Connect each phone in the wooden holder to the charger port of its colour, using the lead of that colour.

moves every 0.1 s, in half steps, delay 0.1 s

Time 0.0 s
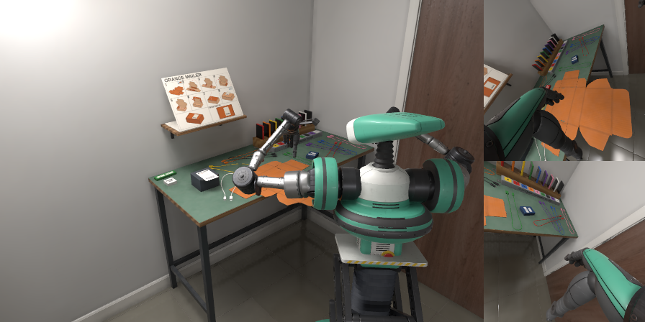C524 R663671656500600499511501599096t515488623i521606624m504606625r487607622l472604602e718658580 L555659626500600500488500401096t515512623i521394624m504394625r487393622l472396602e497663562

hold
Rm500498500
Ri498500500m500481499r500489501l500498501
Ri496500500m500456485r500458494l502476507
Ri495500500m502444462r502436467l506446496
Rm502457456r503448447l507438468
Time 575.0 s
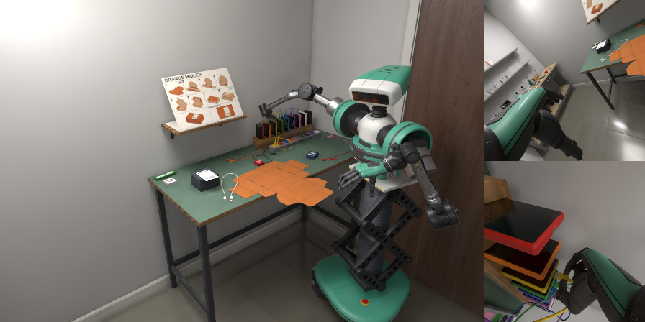C524 R546681824573547550443501582002t518535606i518559607m506545563r490543556l478541551e588618738 L596657526473596506594527481096t515512623i521394624m504394625r487393622l472396602e678686523

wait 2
R501500498
hold
R500500497
R500502500
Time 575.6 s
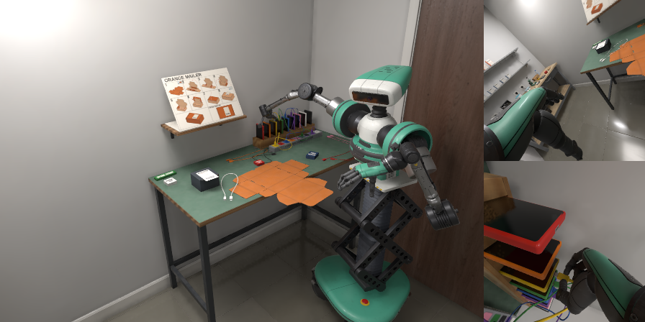C524 R546681824573546550443501582002t518535606i518559607m506545563r490543556l478541551e588618738 L596657526473596506594527481096t515512623i521394624m504394625r487393622l472396602e678686523

R500504500
R500504500
R500504500
R502502501
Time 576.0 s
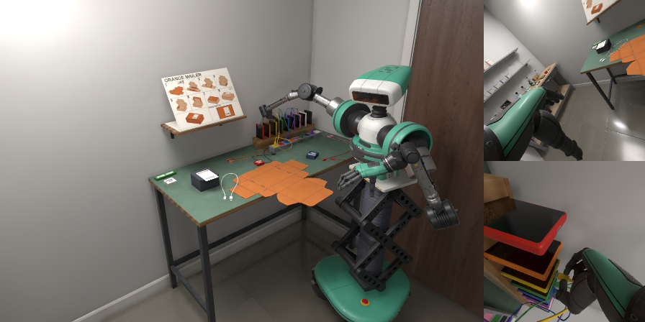C524 R546682824573546550443501582002t518535606i518559607m506545563r490543556l478541551e588618738 L596657526473596506594527481096t515512623i521394624m504394625r487393622l472396602e678686523

R500502500
hold
hold
hold
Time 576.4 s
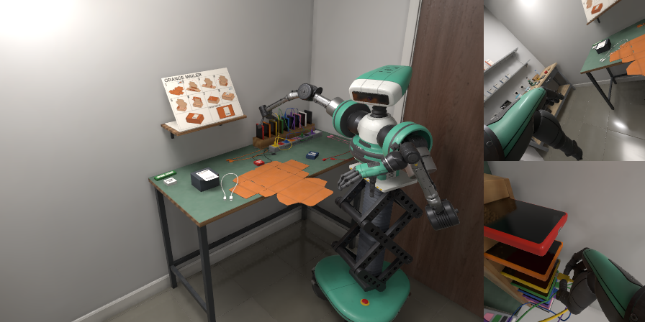C524 R546682824573546550443501582002t518535606i518559607m506545563r490543556l478541551e588618738 L596657526473596506594527481096t515512623i521394624m504394625r487393622l472396602e678686523

hold
R502504501502500501500t500506497i501494497m500499501r500499501
Rt501509496i502492496m500499500l501500500
R500506500503500502500t501510495i502491495r500500499
R500508500503500502500t501512494i502489494m500500499r500501499
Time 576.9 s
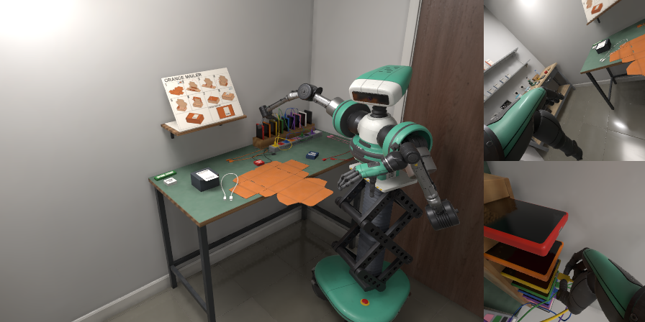C524 R546682824572546551443499582001t518535606i519559607m506544564r490542557l478541551e588618738 L597657526473596506594527481096t515512623i521394624m504394625r487393622l472396602e678686523

R502510501503500502500t502514493i502487492
R502510501t502516492i502485491
Rt503518490i503484490
R502508501500500500500t504519488i504482488
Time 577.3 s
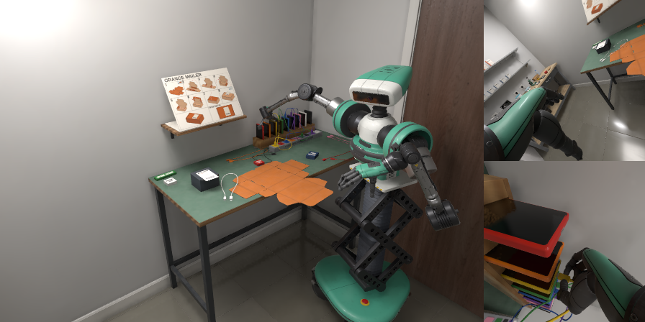C524 R546683824572546552443497582001t517536606i520559607m506545563r490543556l478541551e588618738 L597657526473596506594527482096t515512623i521394624m504394625r487393622l472396602e678686523

Rt504519489
hold
R499506502
hold
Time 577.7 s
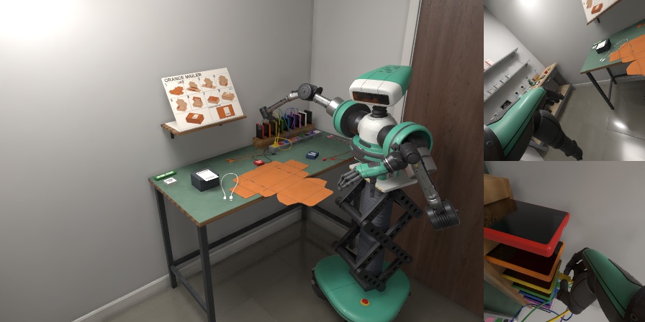C524 R547683824572546552443497582001t517536606i518559607m506545563r490543556l478541551e588618738 L597657526473596506594527482096t515512623i521394624m504394625r487393622l472396602e678686523

hold
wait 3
R500508503t505525483i505478484
R500512503t505526482i505477483
R500514503502500501500i506476482
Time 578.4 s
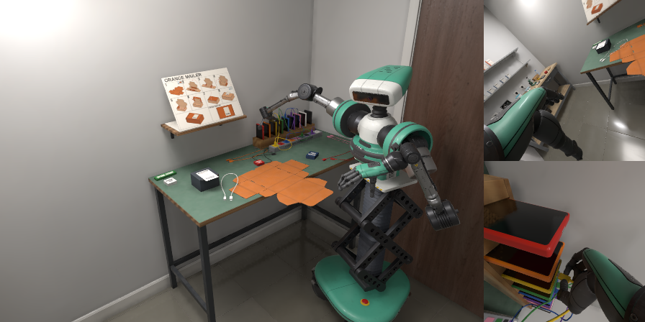C524 R547683824572546552443496582001t517536606i518559607m506545563r490543556l478541551e588619738 L597657526473596506594528482096t515512623i521394624m504394625r487393622l472396602e678686523

R499516504
R499518504
R499518504500500500500
hold
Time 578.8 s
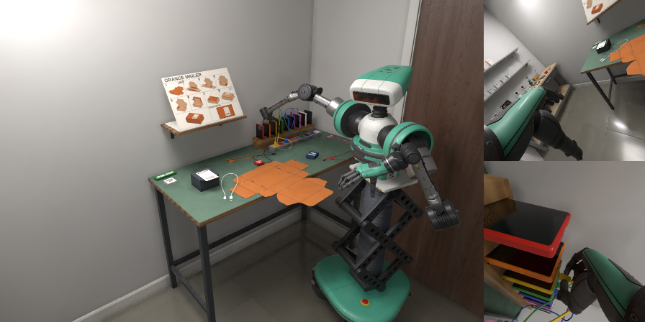C524 R547684824571546553443495582001t516536606i518559607m506545563r490543556l478541551e588619738 L597657525473596506594528482096t515512623i521394624m504394625r487393622l472396602e678686523

hold
R498516506497502498500
R497514508495502496500
R497514508494500495500
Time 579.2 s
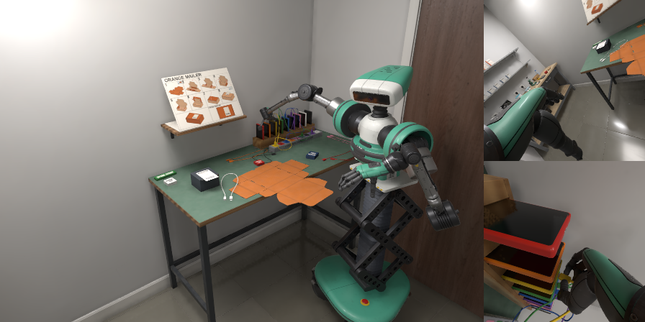C524 R546684824571546553443495582001t516536606i518559607m506545563r490543556l478541551e587620738 L597657525473596506594528482096t515512623i521394624m504394625r487393622l472396602e678686523

R498516509494500495500
R500518507
R498520506497502498500t507526481
R498520506
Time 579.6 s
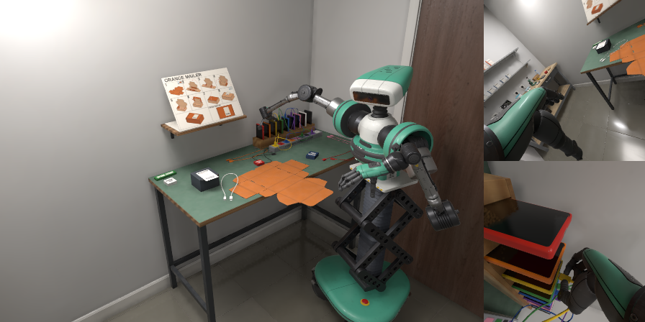C524 R546684825572546552442499582001t516536606i518559607m506545563r490543556l478541551e587621739 L597657525473596506594528482096t515512623i521394624m504394625r487393622l472396602e678686523

R501522506
hold
Rt506526481
hold
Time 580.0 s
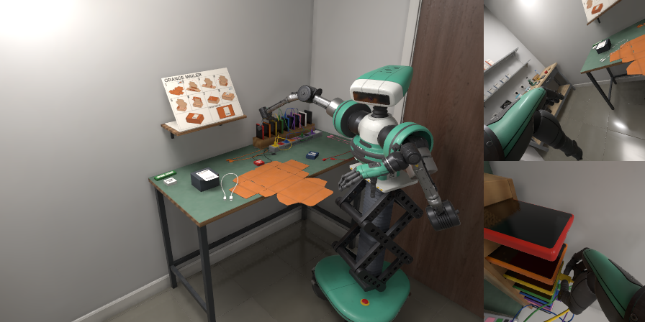C524 R546684825572546551443499582001t515536606i518559607m506545563r490543556l478541551e587621739 L597657525473596506594528482096t515512623i521394624m504394625r487393622l472396602e678686523

hold
R499512504t503515492i503487493
R500506503t501500500i500499500
R499502502t500499500i499501500
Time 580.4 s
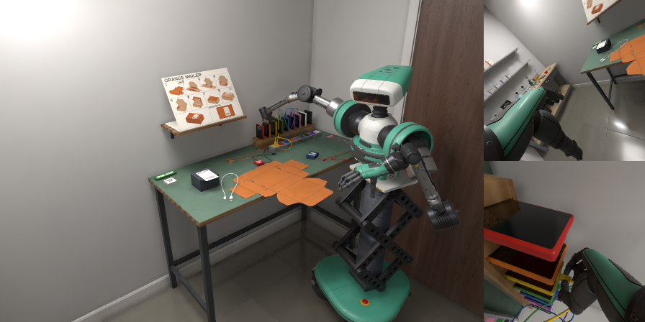C524 R546684825572546551443499582001t515536606i521559608m506545563r490543556l478541551e587621739 L597657525473596506594528482096t515512623i521394624m504394625r487393622l472396602e678686523

R500500500t500497500
Rt501497501i499503500
R500494497t501497501i499503500
R490490490t501491501i499509500m500499504r500498503l500499502e491494488
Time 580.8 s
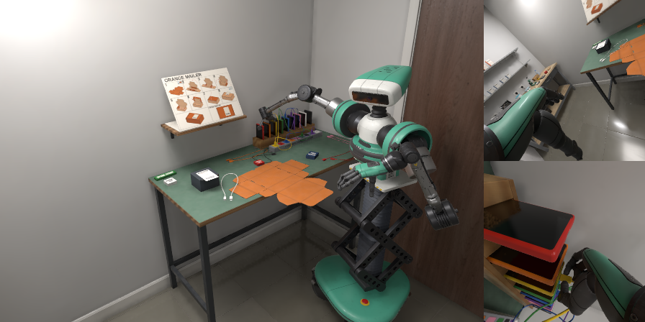C524 R546685825573546551443500582005t515532607i518561608m506545563r490543556l478541551e588620739 L596657526473596506594527481096t515512623i521394624m504394625r487393622l472396602e678686523

R477484480499498502500t501498500i499502500m500499507r500499503l501498505
R462470464494498508500t502500499m500498507r500498506
R458456446488496513500m500500506l500499503
R469456422488496513500i500499500m500500505r500500504l500500502
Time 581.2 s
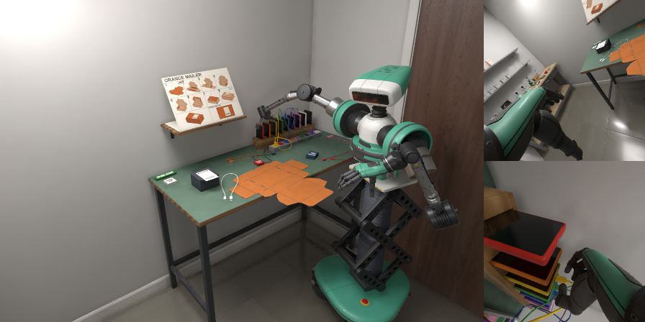C524 R540680819570550550442500581009t517529607i518564608m506543570r490541561l479539556e587615736 L596657526473596506594527481096t515512623i521394624m504394625r487393622l472396602e678686523

R489466404490496510500r500500502l500500502e524428478
R512478391495498506500r500500502e526426472
R531484388r500500502l501500502e539434482
R547484390r500500502e554448501
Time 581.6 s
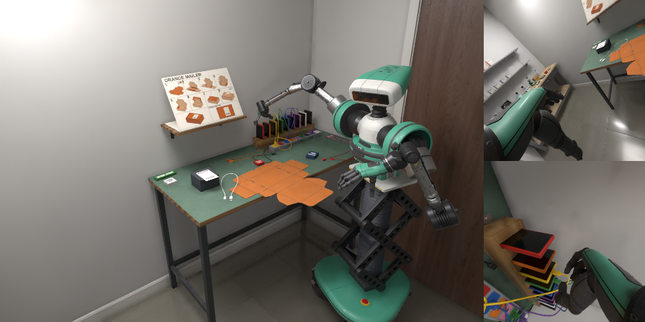C524 R539674798565558549439500580008t517530606i518564608m506543574r490541564l478539558e594600732 L596657526473596506594527481096t515512623i521394624m504394625r487393622l472396602e678686523

R555478401r500499501e562462511
R548480423r500499501l500500501e552478514
R534488445e538492516
R516494472e519500512
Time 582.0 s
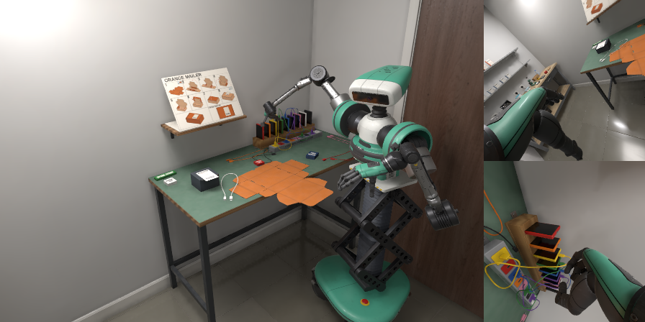C524 R549670780565558549439500580008t517530606i518564608m506543574r490540566l479539559e605594734 L597657526473596506594527481096t515512623i521394624m504394625r487393622l472396602e678686523

R504500491
hold
hold
hold
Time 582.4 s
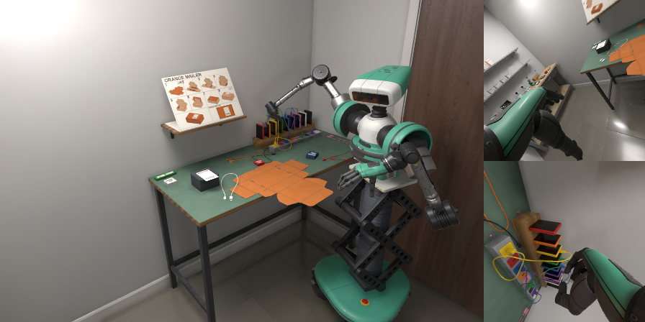C524 R550670777566558549440501580008t517530606i518564608m506543574r490540566l478539560e605594735 L596657526473596506594527481096t515512623i521394624m504394625r487393622l472396602e678686523

B500506495
B501516486
B502528475
B504538466
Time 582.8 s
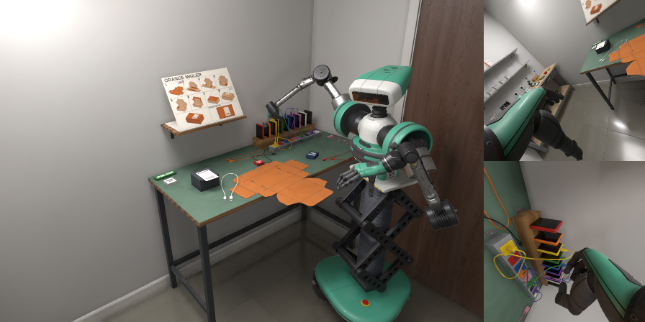C524 R555671778567558547442501582008t517530606i518564608m506543574r490540566l478539560e611595731 L594656525473596506594527479096t515512623i521394624m504394625r487393622l472396602e675686517

B505547459
B505553454
B505556450
B506557448
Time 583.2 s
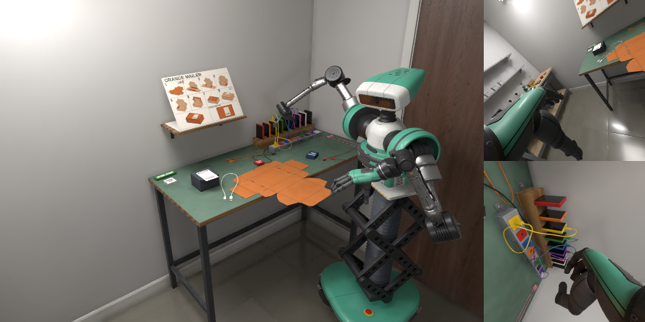C524 R577670768572558538453501588008t517530606i518564608m506543574r490540566l478539560e628595715 L585657512474596510591527468096t515512623i521394624m504394625r487393622l472396602e664686494

B506555450
B505552454
B505546459
B504537466
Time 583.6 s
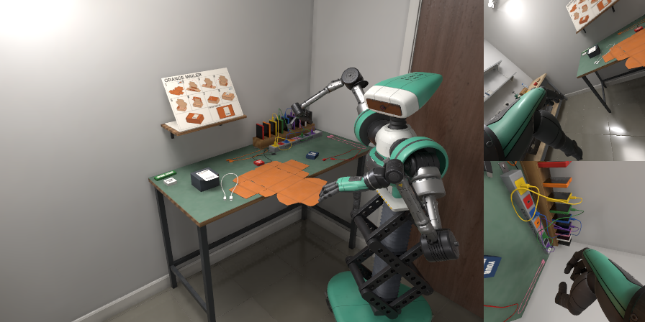C524 R601669755577558528466501594008t517530606i518564608m506543574r490540566l478539560e643594697 L573657501476596513585527455096t515512623i521394624m504394625r487393622l472396602e648686473

R499502504 B502527475
B501516485
hold
hold
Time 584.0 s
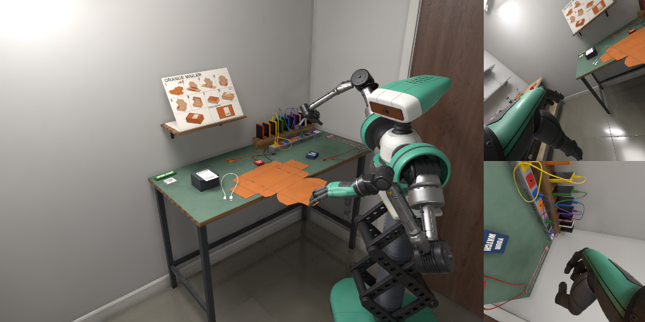C524 R611669748579558523472501596008t517530606i518564608m506543574r490540566l478539560e648594690 L566657497477596515582528450096t515512623i521394624m504394625r487393622l472396602e641686466

hold
hold
hold
hold
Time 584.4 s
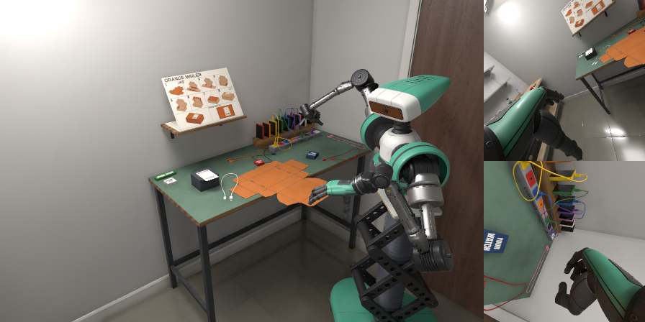C524 R611670750579558522472501596008t517530606i518564608m506543574r490540566l478539560e648594690 L566657498477596515582527450096t515512623i521394624m504394625r487393622l472396602e642686466

R498500499
R495504504500498503500
R485510506500498507500e508514513
R477512508500496513500e512524521
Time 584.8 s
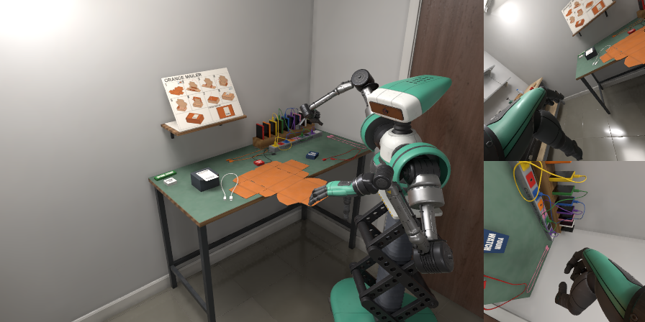C524 R610670750578559523471500596008t517530606i518564608m506543574r490540566l478539560e648596691 L566657498477596515582527450096t515512623i521394624m504394625r487393622l472396602e642686466

R467516508501494516500e516532525
R460518507502492521500e516542529
R450522510502494524500e518552533
R442520511503494530500e516560535
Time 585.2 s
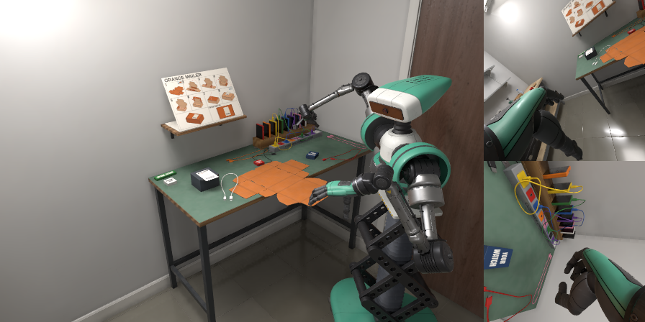C524 R602674751568568527467496594008t517530606i518564608m506543574r490540566l478539560e651604697 L566657498477596515582527450096t515512623i521394624m504394625r487393622l472396602e642686466

R437522510502494534500e516570535
R431518508503496540500e515580534
R427516507503498542500e510588530
R427512507504502545500e504594525
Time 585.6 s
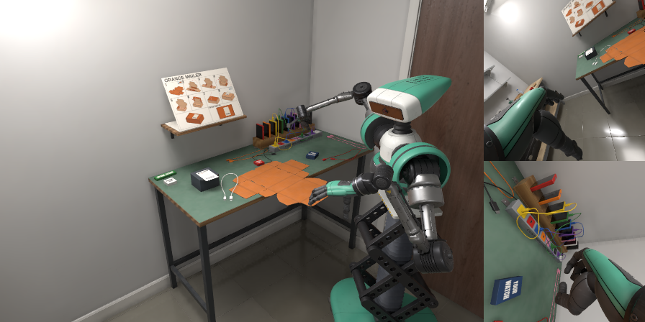C524 R587679754548583529467486593008t517530606i518564608m506543574r490540566l478539560e654621704 L566657498477596515582527450096t515512623i521394624m504394625r487393622l472396602e642686466

R427510507501504548500e498600519
R428506506500508550500
R432506504500512550500
R438506506500516547500
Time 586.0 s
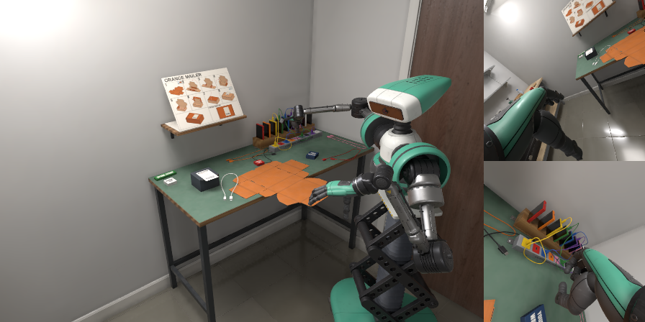C524 R571681755518594528478476595008t517530606i518564608m506543574r490540566l478539560e652642707 L566657498477596515582527450096t515512623i521394624m504394625r487393622l472396602e642686466

R442508504498518546500e466604485
R447510500495522544500e458598476
R455516496492524541500e454592468
R459520492491524538500e452584461
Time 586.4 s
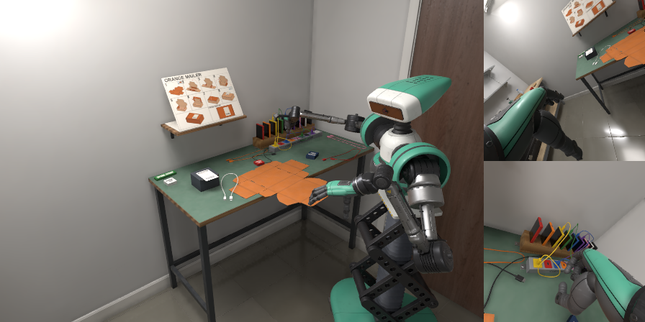C524 R558683755490596524501476597008t517530606i518564608m506543574r490540566l478539560e643663702 L566657498477596515582527450096t515512623i521394624m504394625r487393622l472396602e642686466

R463524490490524533500e451574456
R466526485490522527500e449564454
R469530482490520523500e450556453
R471530478490520520500e453546452
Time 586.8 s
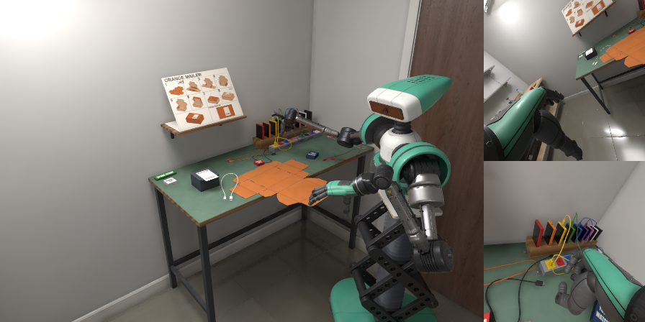C524 R549688752472594520522486597008t517530606i518564608m506543574r490540566l478539560e633677693 L566657498477596515582527450096t515512623i521394624m504394625r487393622l472396602e642686466

R474526475490518517500e456536455
R478524476490516513500e463528460
R482522477491512508500e469522464
R484518481492510507500e474516471
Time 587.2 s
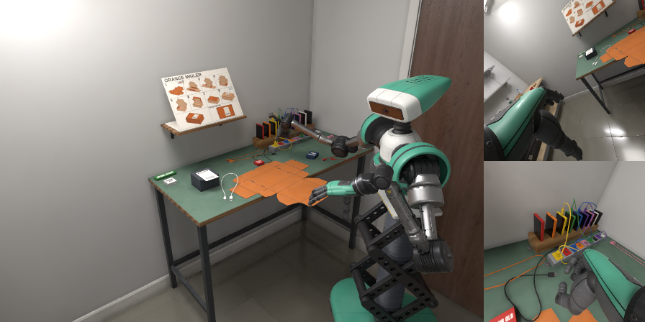C524 R544694747464592517535496594008t517530606i518564608m506543574r490540566l478539560e625684684 L566657498477596515582527450096t515512623i521394624m504394625r487393622l472396602e642686466

R488514486495506506500e481512478
R494508491498504503500e491506486
R498502496e496502495
hold
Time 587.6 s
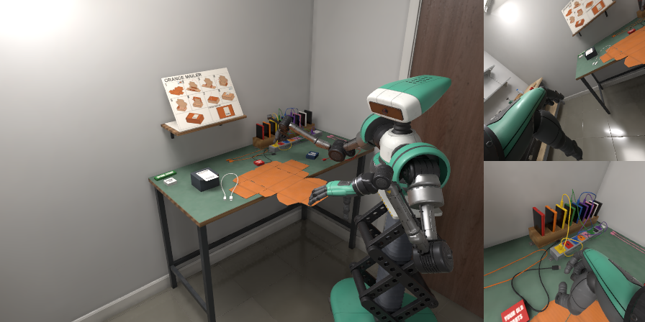C524 R542696745462591516539501592008t517530606i518564608m506543574r490540566l478539560e622685681 L566657498477596515582527450096t515512623i521394624m504394625r487393622l472396602e642686466

R500500500
hold
hold
hold
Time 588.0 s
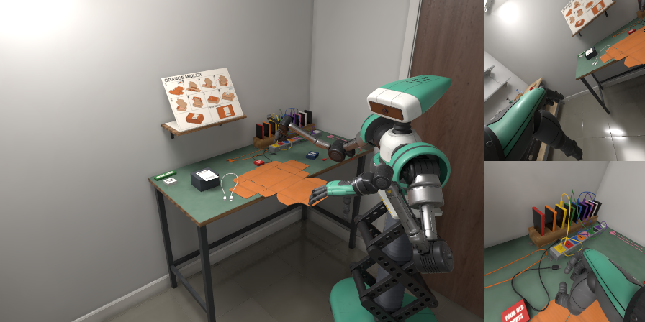C524 R541697745462591516539500592008t517530606i518564608m506543574r490540566l478539560e622685681 L566657498477596515582527450096t515512623i521394624m504394625r487393622l472396602e642686466

R501518506
R502538511500500497500
R498560513
R495570514
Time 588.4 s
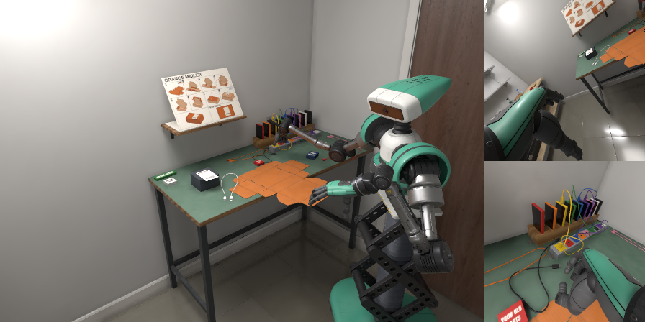C524 R541704746463591515539500592008t517530606i518564608m506543574r490540566l478539560e623686680 L566657498477596515582527450096t515512623i521394624m504394625r487393622l472396602e642686466

R492574514
R492568511
R494550508
R496532505
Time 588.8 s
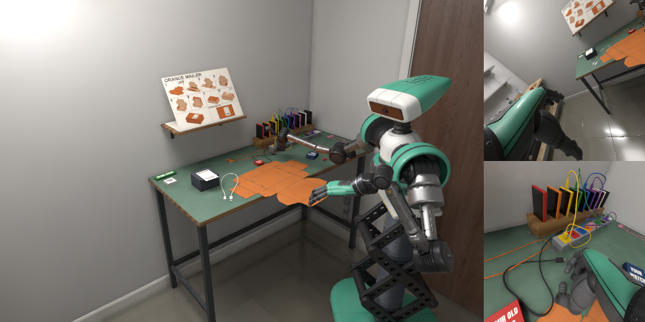C524 R540718749463592515539500592008t517530606i518564608m506543574r490540566l478539560e623688678 L566657498477596515582527450096t515512623i521394624m504394625r487393622l472396602e642686466

R498514503
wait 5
R500498500
hold
hold
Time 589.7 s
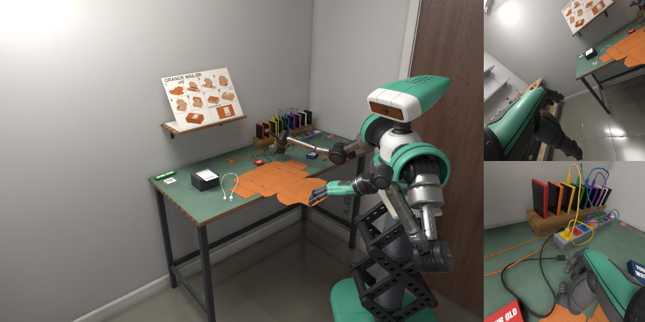C524 R539719749463591516539500592008t517530606i518564608m506543574r490540566l478539560e622688678 L566657498477596515582527450096t515512623i521394624m504394625r487393622l472396602e642686466

hold
R482508507
R464516515
R454522518500502500500
R455524516
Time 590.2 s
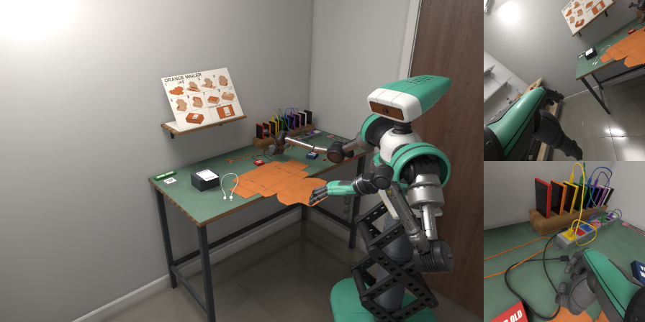C524 R535722751463592516539500592008t517530606i518564608m506543574r490540566l478539560e615683677 L566657498477596515582527450096t515512623i521394624m504394625r487393622l472396602e642686466

R469524512
R486522505
R497518500
R500514500
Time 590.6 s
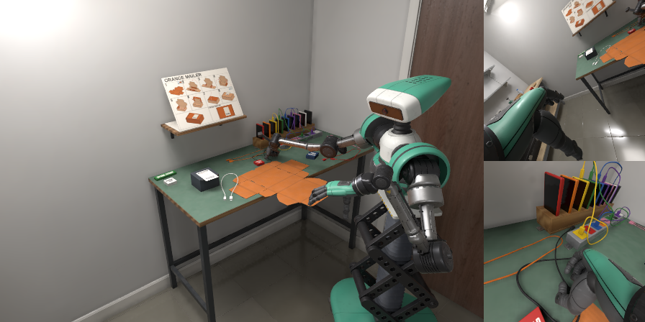C524 R529727753463592516540500592008t517530606i518564608m506543574r490540566l478539560e609677676 L566657498477596515582527450096t515512623i521394624m504394625r487393622l472396602e642686466

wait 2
R500502500
hold
Rt500502500i500498500
Rt500503499i500497499r500500499
R500504500t501507497i501494497m500500497r500500497l501500497
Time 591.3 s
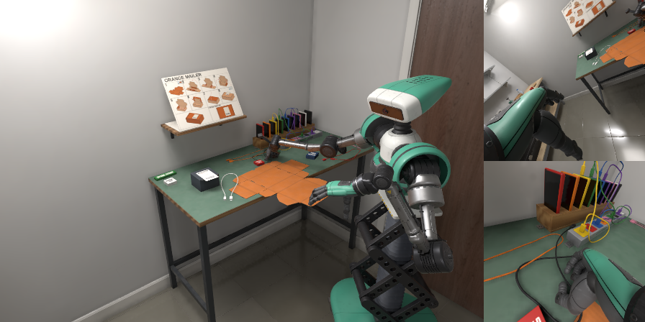C524 R529728753463591516540500592007t518531606i518563608m506543574r490540566l478539560e609677676 L566657498477596515582527450096t515512623i521394624m504394625r487393622l472396602e642686466

Rt501509496i502491496
Rm500500497r500500497
Rt500504499i500496499m500500497r500500497l501500497
Rt500502501i500499501m500500497
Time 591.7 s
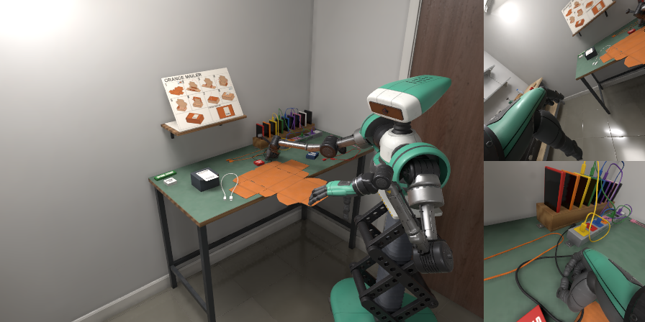C524 R529729753463591516540500592000t518539603i519555604m507543570r490540562l479539556e609677676 L566657498477596515582527450096t515512623i521394624m504394625r487393622l472396602e642686466

Rt500499502i500501502m500500497r500500497
Rt500500501i500500501m500500497r500500497l500500498
Rt500501500i500499500m500500497l500500498
R500494500i500498500m500500497r500501498l500501498
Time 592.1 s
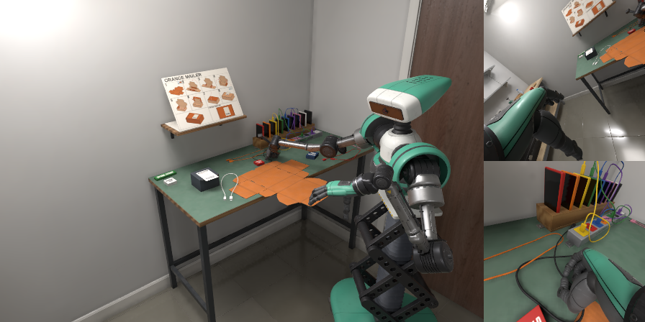C524 R529728753463591516540500592000t518539604i519555606m507543566r490540559l479539553e609677676 L566657498477596515582527450096t515512623i521394624m504394625r487393622l472396602e642686466

R500488500502498501500m500501498
R500482500t500502500l500501499
R500476500i500498500m500501499r500501499l500501499
R500472500
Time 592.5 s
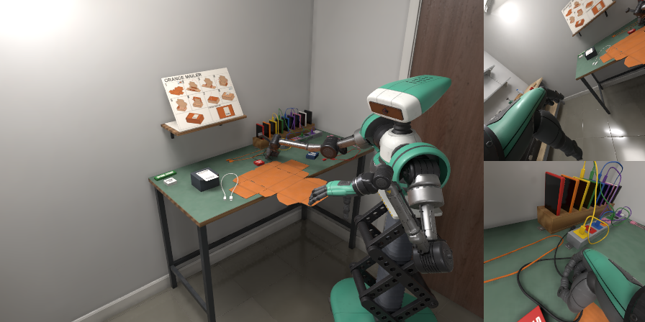C524 R529725753462591516539500592000t518540605i519555606m507544564r490541558l479541552e610678677 L566657498477596515582527450096t515512623i521394624m504394625r487393622l472396602e642686466

R502472501r499501499
R502480501t500503499i500498499r499501499
hold
Ri500497499r500501500
